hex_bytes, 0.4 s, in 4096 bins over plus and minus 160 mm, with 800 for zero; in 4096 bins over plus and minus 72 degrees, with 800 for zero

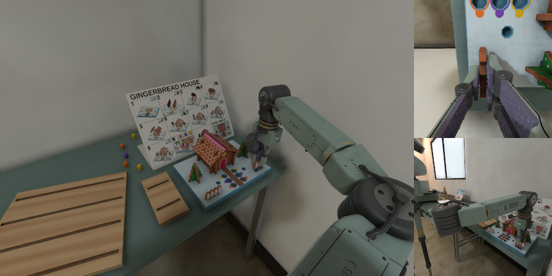R 198 469 529, 0 100 0, -57 0 82, 7. Base. Camera 539, 0 57 82, 100 0 0

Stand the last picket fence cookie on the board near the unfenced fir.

7FB7FF831800800800FFF800800800
